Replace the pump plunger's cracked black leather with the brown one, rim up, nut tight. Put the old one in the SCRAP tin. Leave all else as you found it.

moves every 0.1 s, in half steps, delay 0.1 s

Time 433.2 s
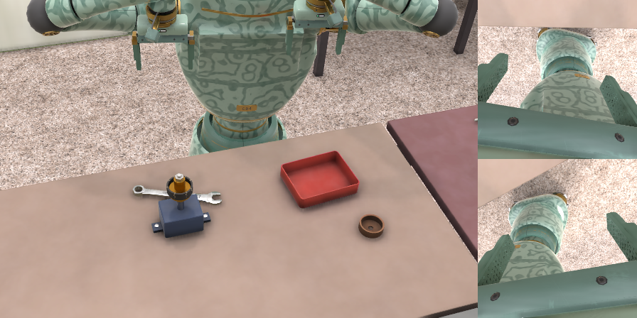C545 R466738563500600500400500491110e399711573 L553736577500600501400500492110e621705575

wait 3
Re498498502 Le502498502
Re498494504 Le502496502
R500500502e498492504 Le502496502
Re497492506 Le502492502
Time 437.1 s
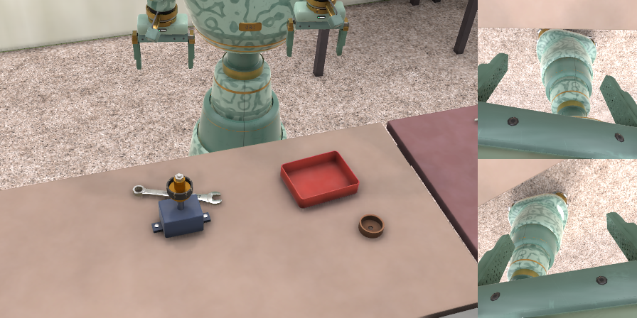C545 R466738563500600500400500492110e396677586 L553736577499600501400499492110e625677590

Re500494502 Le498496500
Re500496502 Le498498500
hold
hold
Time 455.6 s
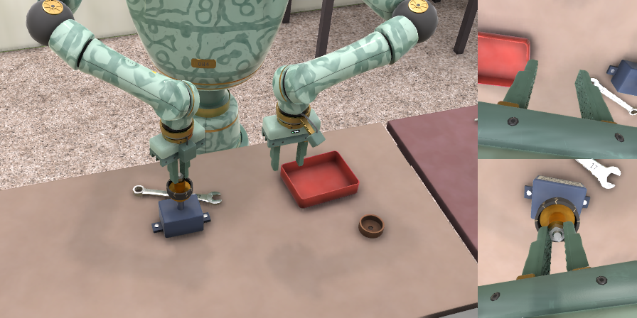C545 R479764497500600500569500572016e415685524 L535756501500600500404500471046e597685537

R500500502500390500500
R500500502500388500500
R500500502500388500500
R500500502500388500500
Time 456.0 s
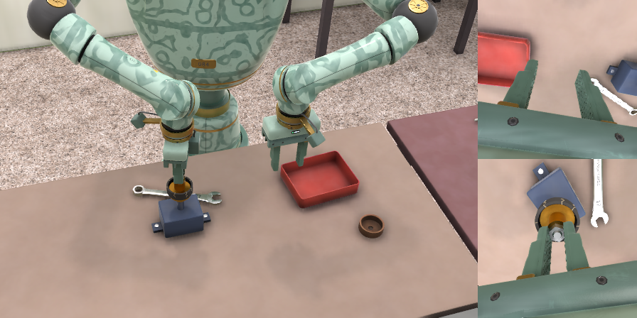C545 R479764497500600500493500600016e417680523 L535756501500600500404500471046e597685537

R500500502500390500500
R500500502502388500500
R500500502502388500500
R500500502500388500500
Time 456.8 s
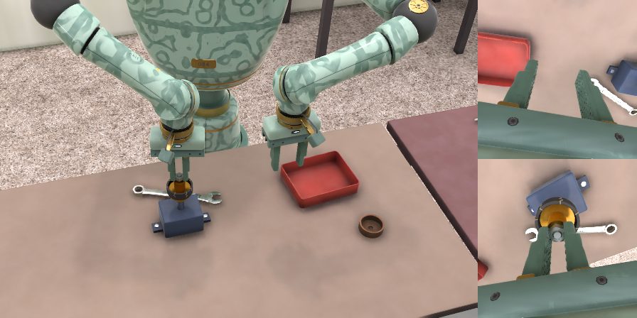C545 R479764497500600500401500487016e420674522 L535756501500600500404500471046e597685537

R500500502500460500500
R500500502500486500500
hold
hold
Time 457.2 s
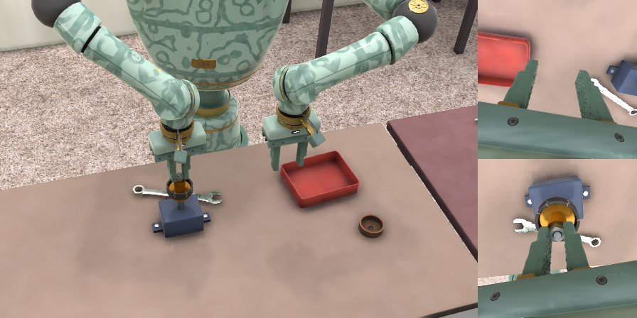C545 R479764497500600500407500463016e420673522 L535756501500600500404500471046e597685537

R500500502500500500511
hold
hold
hold
R500498500500508500500
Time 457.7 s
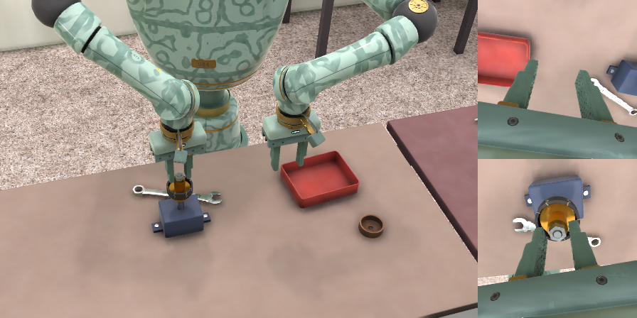C545 R479764497500600500407500462027e420673522 L535756501500600500404500471046e597685537

R500498500500548500500
R500498500500588500500
R498500500500608500500e488518502
R498500502500612500500
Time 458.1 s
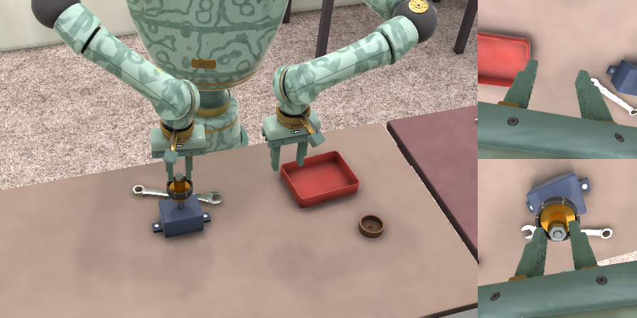C545 R479764497500600500400500495027e420674522 L535756501500600500404500471046e597685537

R500500502500612500500
R500498500500612500500
R500498500500612500500
R500500502500612500500
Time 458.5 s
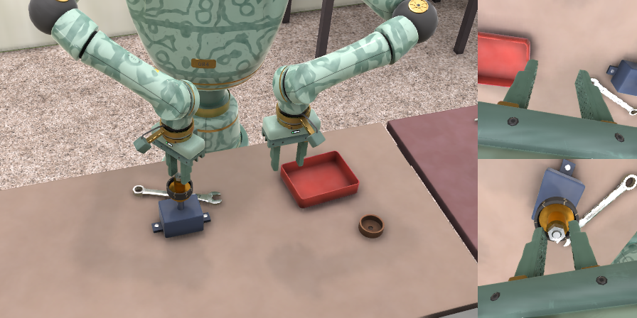C545 R479764497500600500422500563027e418677523 L535756501500600500404500471046e597685537

R500500500500610500500
R500498500500612500500
R500500500500612500500
R500500502500612502500
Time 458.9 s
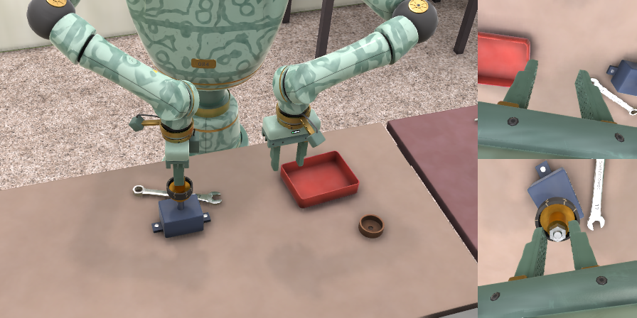C545 R479764497500600501504499600027e416681523 L535756501500600500404500471046e597685537

R500500502500612502500
R500498500498612500500
R500498500498612500500
R500500502500610500500
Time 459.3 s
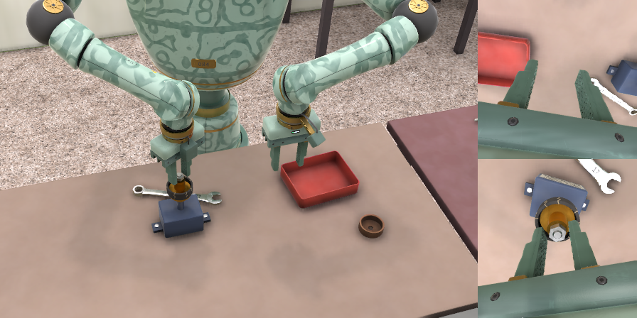C545 R479764497500600500577500564027e415684524 L535756501500600500404500471046e597685537

R500500500500612500500
R500500500500612500500
R500500500500612500500
R500498502500612500500
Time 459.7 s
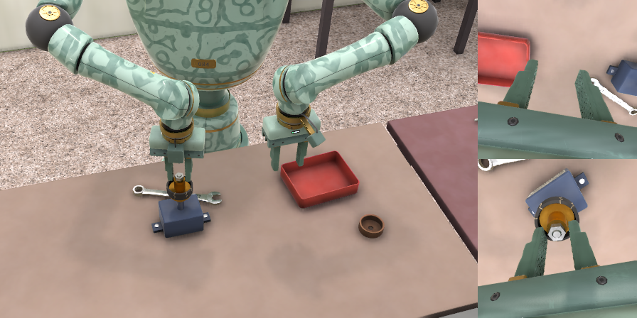C545 R479764497500600500599500486027e414689525 L535756501500600500404500471046e597685537

R500498502500612502500
R500500500500612502500
R500500500498610500500
R500500500498608500500
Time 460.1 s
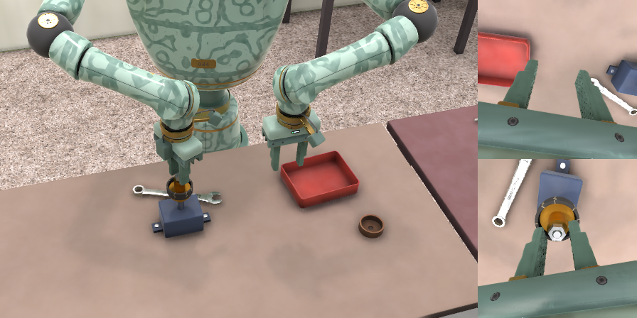C545 R479764497500600500556500417027e413694526 L535756501500600500404500471046e597685537

R500498502500592500500
R500500502500570500500
R500500500500540500500
R500500500500514500500
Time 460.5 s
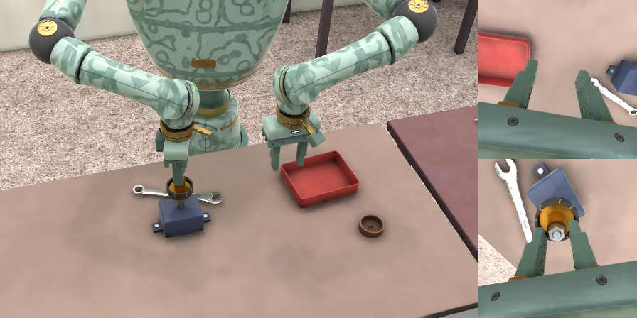C545 R479764497500600500492500400027e413699528 L535756501500600500404500471046e597685537

hold
R500498502500498500473
hold
hold
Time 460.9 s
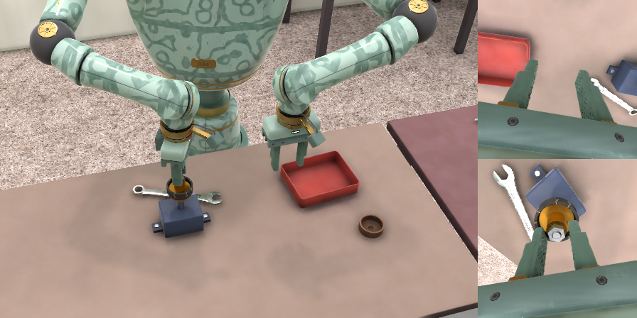C545 R479764497500600500486500401027e413699528 L535756501500600500404500471046e597685537

hold
R500500500500494500500
R500500500500454500500
R500500500500412500500
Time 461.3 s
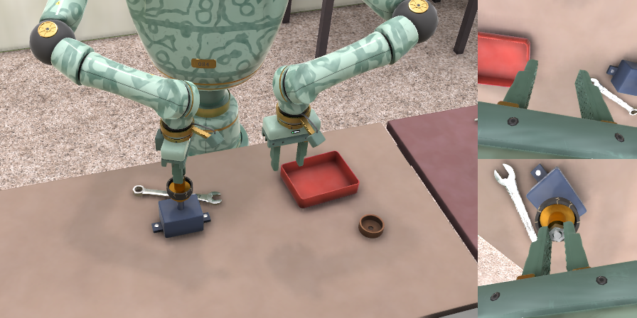C545 R479764497500600500488500401016e413699528 L535756501500600500404500471046e597685537

R500500500500392500500
R500500500500388500500
R500500500500388500500
R500500500500388500500
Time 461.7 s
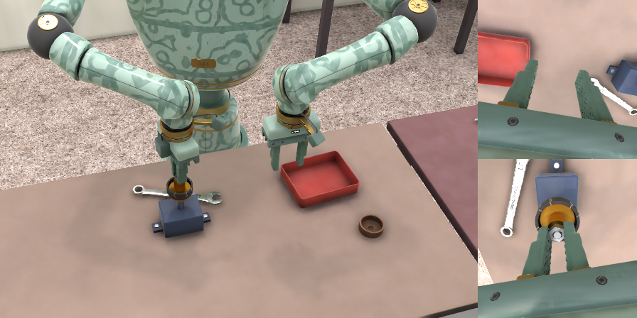C545 R479764497500600500557500418016e413694526 L535756501500600500404500471046e597685537

R500500500500388500500
R500500500500388500500e502482496
R500500500500388500500
R500500500500388500500
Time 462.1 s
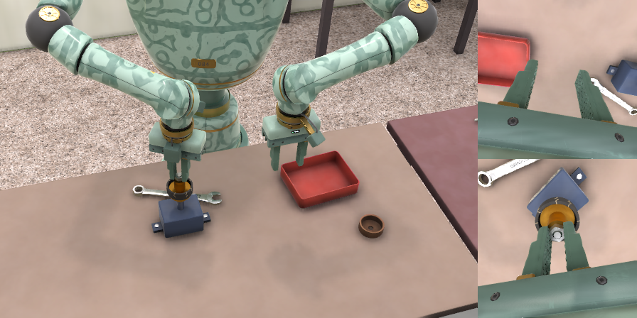C545 R479764497500600500599500487016e414689525 L535756501500600500404500471046e597685537

R500500500500388500500
R500500500500388500500
R500500500500388500500
R500500500500388500500
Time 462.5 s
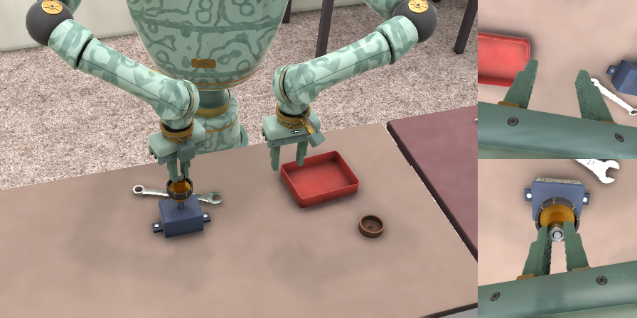C545 R479763497500600500576500565016e415684524 L535756501500600500404500471046e597685537

R500500500500390500500
R500500502500388500500
R500500502500388500500
R500500502500390500500
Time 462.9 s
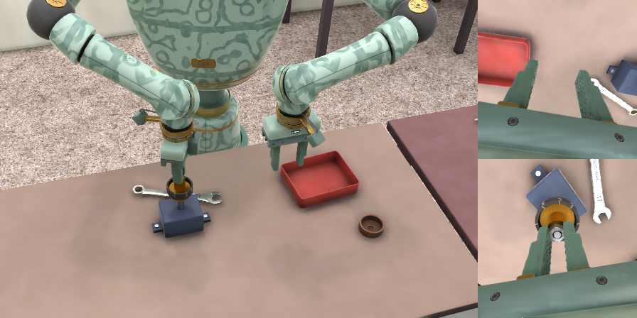C545 R479763497500600500504500600016e417680523 L535756501500600500404500471046e597685537

R500500502500388500500
R500500502500386500500
R500500502500386500500
R500500502500390500500
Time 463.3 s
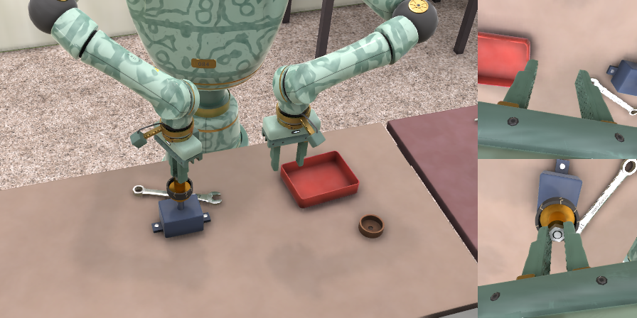C545 R479763497500600500429500570016e418676523 L535756501500600500404500471046e597685537

R500500502502390500500
R500500502502392500500
R500500502500408500500
R500500502500428500500
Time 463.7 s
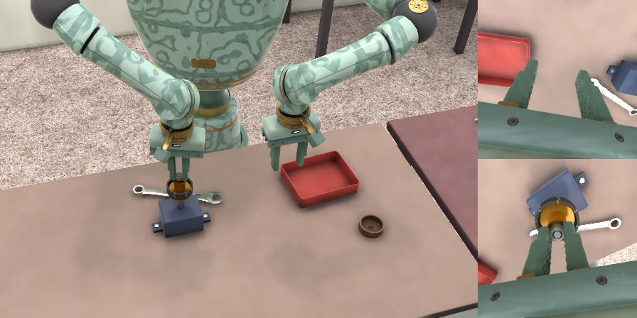C545 R479763497500600500400500496016e420673522 L535756501500600500404500471046e597685537

R500500502500458500500
hold
hold
hold
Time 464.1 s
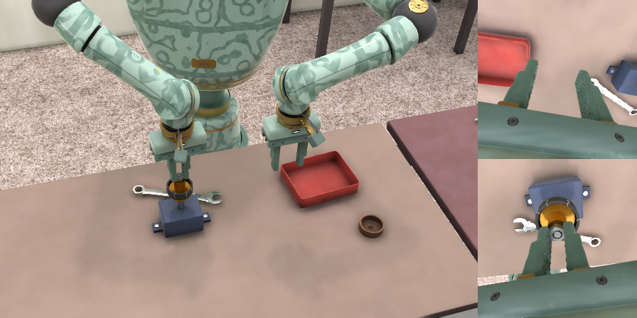C545 R479763497500600500407500462016e420672522 L535756501500600500404500471046e597685537

R500500502500502500511
hold
R500500502500500500500
hold
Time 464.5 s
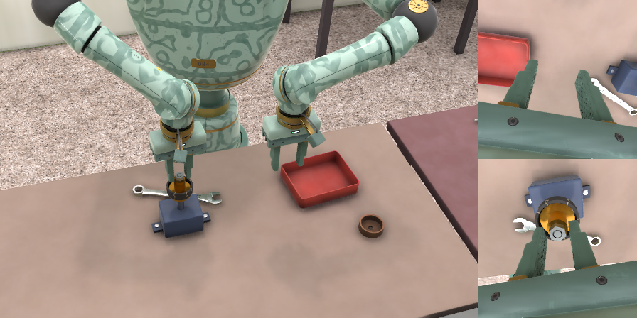C545 R479763497500600500407500463027e420673522 L535756501500600500404500471046e597685537

R500498500500524500500
R500498500500570500500
R500500500500602500500
R498500500500610500500
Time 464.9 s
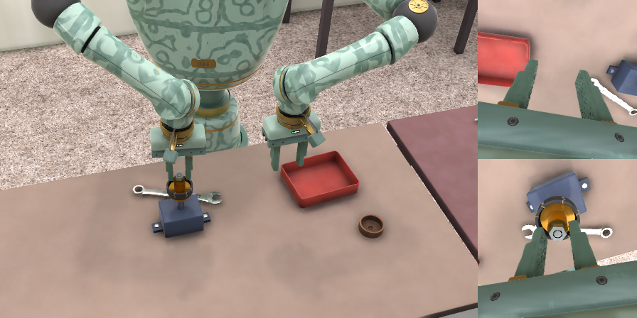C545 R479763497500600500400500495027e420673522 L535756501500600500404500471046e597685537

R500498500500612500500e488518502
R500498500500612500500
R500500502500612500500
R500500502498612500500
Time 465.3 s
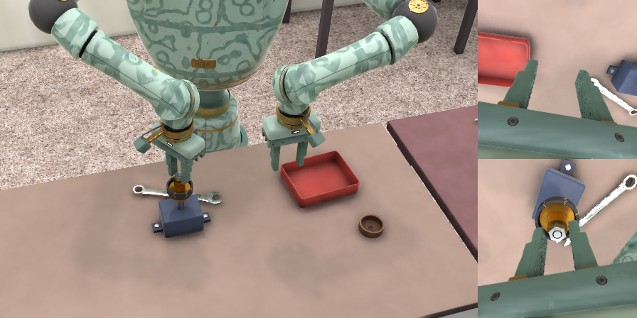C545 R479763497500600500429500571027e418677523 L535756501500600500404500471046e597685537

R500500502500612500500
R500500500500612500500
R500498500500612502500
R500500500500612500500
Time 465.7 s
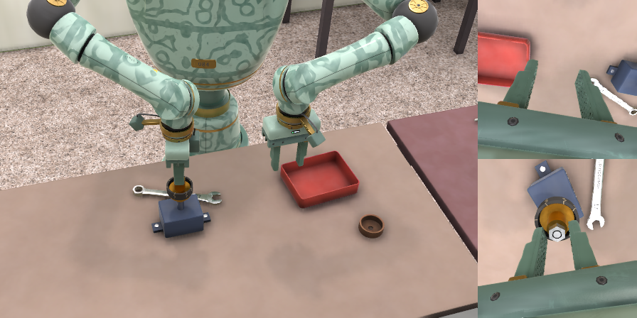C545 R479763497500600500505500600027e417680523 L535756501500600500404500471046e597685537

R500498500498612500500
R500498502500612500500
R500500502500610500500
R500500500500612500500
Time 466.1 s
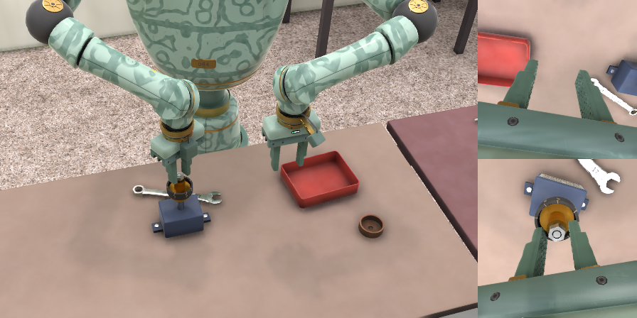C545 R479763497500600500577500564027e415683524 L535756501500600500404500471046e597685537

R500500500500612500500
R498500500500614500500
R498500502500610502500
R500498502500612502500
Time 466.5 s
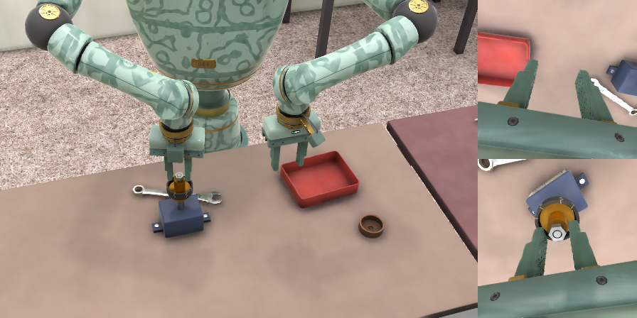C545 R479763497501600500600499496027e414688525 L535756501500600500404500471046e597685537

R502498500498612500500
R500500500498612500500
R500500500500610500500
R500500502500610500500
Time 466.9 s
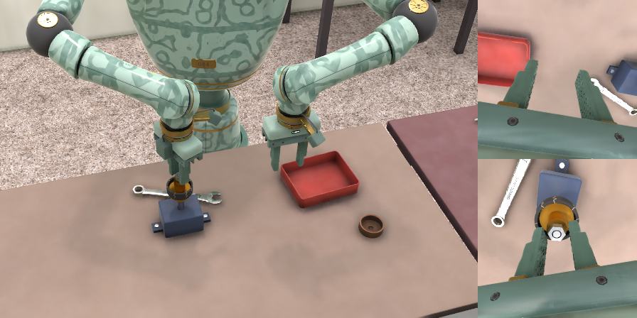C545 R479763497500600500556500417027e413693526 L535756501500600500404500471046e597685537

R500500502500602500500
R500498500500584500500
R500498500500556500500
hold
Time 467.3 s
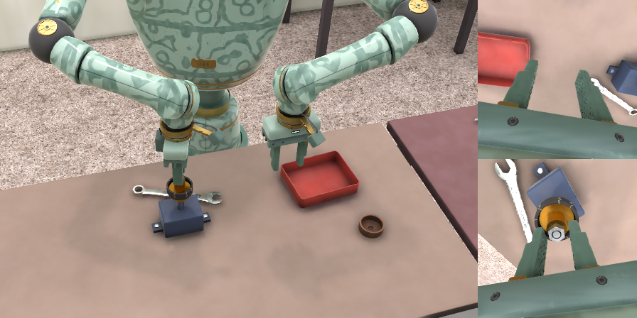C545 R479763497500600500491500400027e413698528 L535756501500600500404500471046e597685537

R500500502500504500500
hold
R500500500500500500473
hold
hold
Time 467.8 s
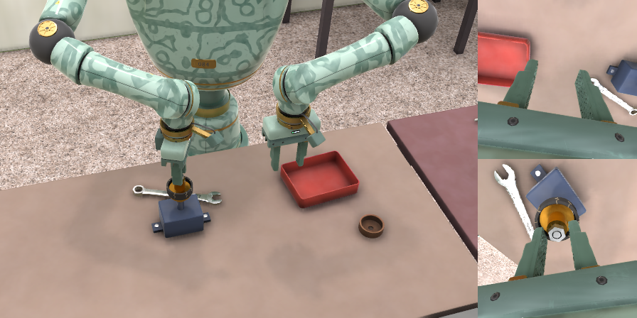C545 R479763497500600500486500401022e413699528 L535756501500600500404500471046e597685537

hold
R500500500498474500500
R500498500498430500500
R500498500500400500500
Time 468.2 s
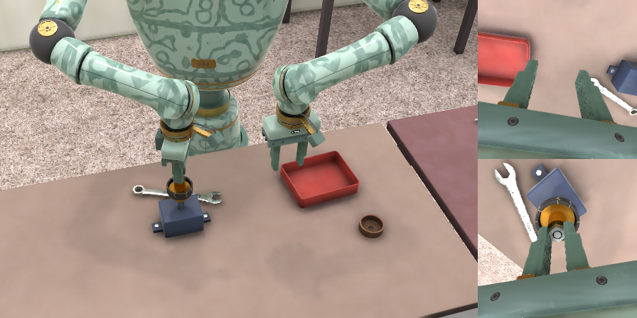C545 R479763497500600500487500401016e413698528 L535756501500600500404500471046e597685537

R500498500500390500500
R500498500500388500500
R500498500500388500500
R500498500500388500500
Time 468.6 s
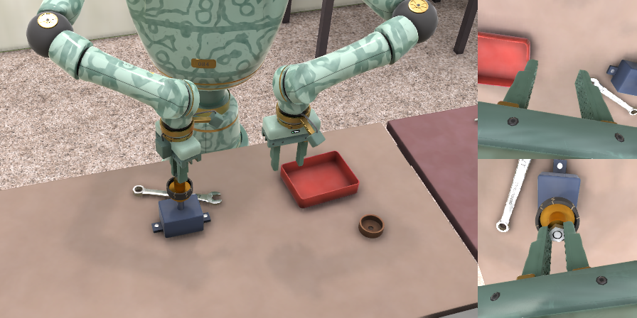C545 R479763497500600500565500424016e413693526 L535756501500600500404500471046e597685537

R500498500500390500500
R500498500500390500500
R500498500500388500500
R500496500500388500500
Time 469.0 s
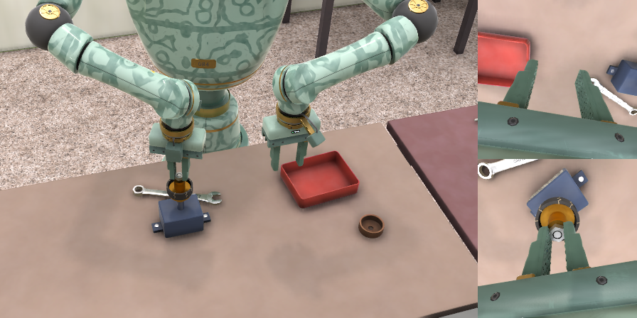C545 R479763497500600500600500497016e414687525 L535756501500600500404500471046e597685537

R500496500500388500500
R500496500500388500500
R500496500500388500500
R500496500500388500500
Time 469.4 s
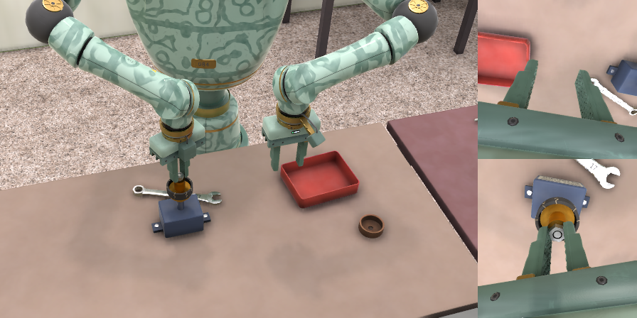C545 R479763497500600500570500572016e415682524 L535756501500600500404500471046e597685537

R500496500500388500500
R500496502500390500500
R500496502500388500500
R500496502500388500500e506490498
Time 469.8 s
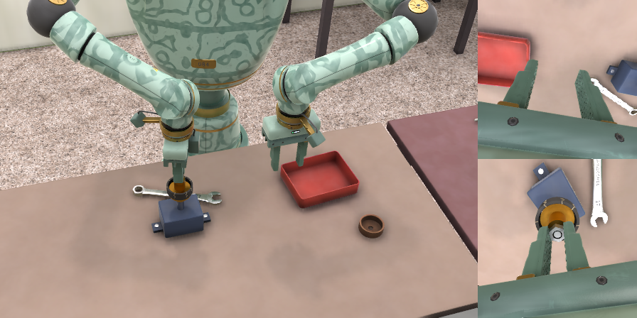C545 R478763497500600500493500600016e417678523 L535756501500600500404500471046e597685537

R500496502500388500500
R500494502502388500500
R500494502502388500500
R500494502500390500500
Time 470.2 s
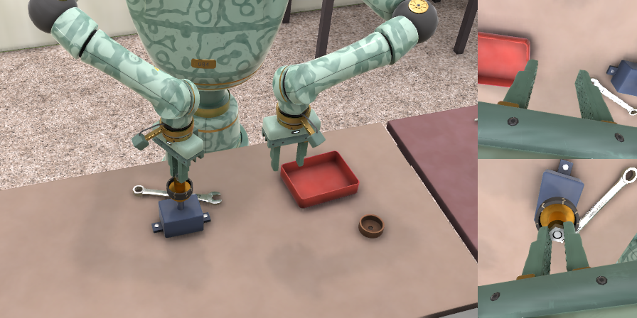C545 R479763497500600500422500562016e418676523 L535756501500600500404500471046e597685537

R500494502500388500500
R500494502500398500500
R500494502500418500500
R500494502500446500500
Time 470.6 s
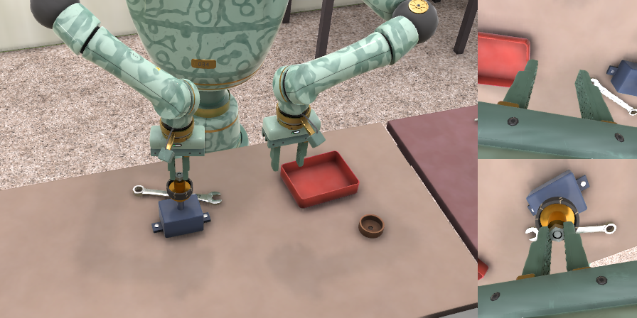C545 R479763497500600500401500487016e420673522 L535756501500600500404500471046e597685537

R500494502500474500500
hold
hold
R500494502500502500511
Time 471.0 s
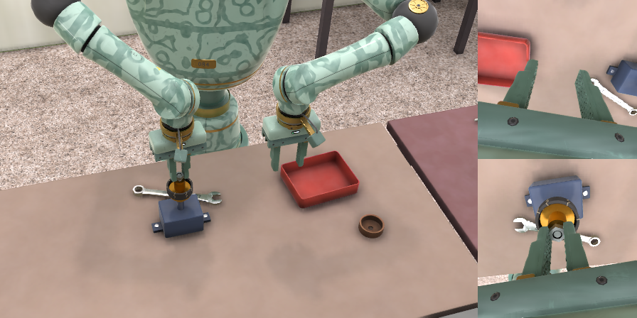C545 R479763497500600500407500462016e420672522 L535756501500600500404500471046e597685537

hold
hold
hold
R498500502500508500500
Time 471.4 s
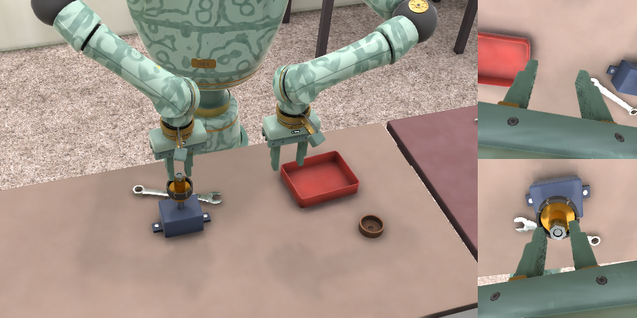C545 R479762497500600500407500463027e420672522 L535756501500600500404500471046e597685537

R498500502500546500500
R500500502500588500500
R500500500500606500500
R500500500500610500500
